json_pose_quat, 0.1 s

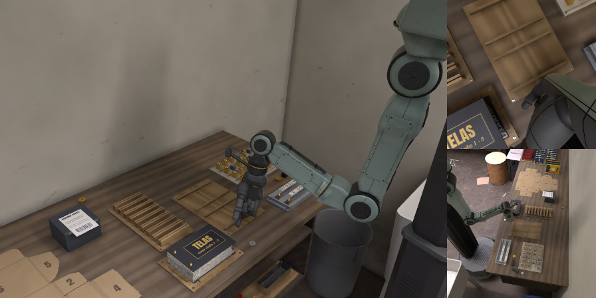R 375 281 81, -41 64 -65, 45 -48 -76, 54, tips 20 5 149, 20 104 150, 8 53 90, -13 48 80. Base. Camera -426 928 899, 71 -51 -48, -57 -82 3
{"arm": {"position": [0.375, 0.281, 0.081], "rotation": [0.409, -0.855, -0.306, 0.092], "gripper": 0.054, "thumb": [0.020, 0.005, 0.149], "index": [0.020, 0.104, 0.150], "middle": [0.008, 0.053, 0.090], "ring": [-0.013, 0.048, 0.080]}, "base": [0.000, 0.000, 0.000]}

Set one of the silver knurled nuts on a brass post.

{"arm": {"position": [0.370, 0.277, 0.079], "rotation": [0.406, -0.804, -0.416, 0.122], "gripper": 0.041, "thumb": [0.020, 0.015, 0.142], "index": [0.020, 0.094, 0.137], "middle": [0.007, 0.052, 0.090]}}
